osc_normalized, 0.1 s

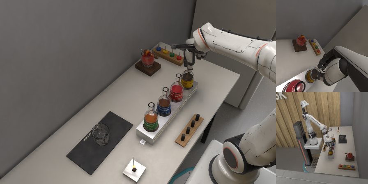R 432 -295 192, 0 -1 -100, 53 -85 1, 18, tips 21 46 176, 34 83 177, 8 88 178, -15 61 79, -31 59 72. Base. Camera 118 483 916, 42 -52 -74, -79 -61 -3

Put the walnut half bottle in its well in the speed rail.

[0.000, 0.006, 0.002, 0.000, 0.000, 0.000, 0.72, 0.000, 0.000, 0.000, -0.001, 0.012, 0.001, 0.000, 0.000, 0.000, 0.000, 0.000, 0.000, 0.000, 0.000, 0.000, 0.000, 0.000, 0.000]
